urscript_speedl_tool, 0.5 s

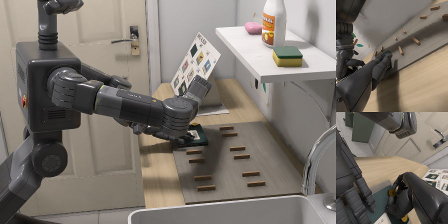R 20 760 1591, 1 100 0, -64 1 77, 10, tips 17 28 106, 18 63 107, 6 44 72, -10 40 64, -22 39 58. L -26 791 1456, 22 98 5, -95 22 -23, 29, tips 56 -104 74, 26 -144 96, 5 -153 102, -18 -145 97, -40 -123 85. Base. Camera 1560, -1 40 92, 100 3 0

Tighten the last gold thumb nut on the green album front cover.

speedl(in_tool([0.003, -0.004, -0.001, 0.00, 0.01, 1.56]), a=5) # right
rq_move(255) # right
set_thumb([0.003, 0.020, -0.011]) # right
set_index([0.005, -0.020, -0.013]) # right
set_middle([0.000, 0.000, -0.009]) # right
set_ring([0.000, 0.000, -0.008]) # right
set_little([0.000, 0.001, -0.006]) # right
speedl(in_tool([0.001, 0.000, 0.000, 0.00, 0.00, 0.00]), a=5) # left
rq_move(216) # left
set_thumb([0.000, 0.000, 0.000]) # left
set_index([0.000, 0.000, 0.000]) # left
set_middle([-0.002, 0.000, -0.002]) # left
set_ring([0.000, 0.000, 0.000]) # left
set_little([0.000, 0.000, 0.000]) # left
set_base([0.000, 0.000, 0.000])
